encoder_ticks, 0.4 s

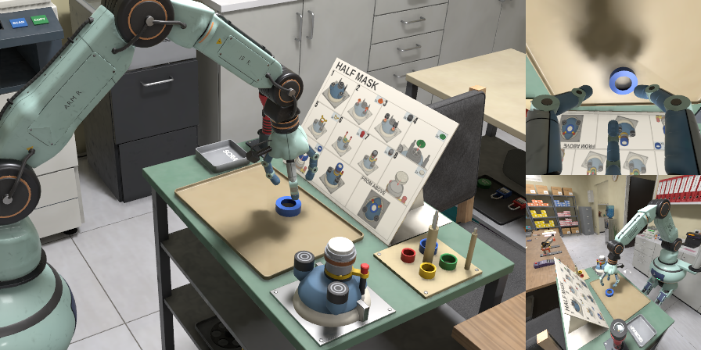R joints 2 31 89 0 40 -63, 575 -20 91, 18 -1 -98, 48 87 8, 68, tips 0 -42 146, 37 21 147, -37 21 147. Torso joints 243. Base. Camera -190 -1086 896, 46 72 -52, 85 -52 3
2069,2399,3063,2049,2504,1336,68,0,-42,146,37,21,147,-37,21,147,243,0,0,2048

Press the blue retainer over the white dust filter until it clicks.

2050,2506,2923,2050,2649,1356,69,0,-42,146,37,21,147,-37,21,147,243,0,0,2048
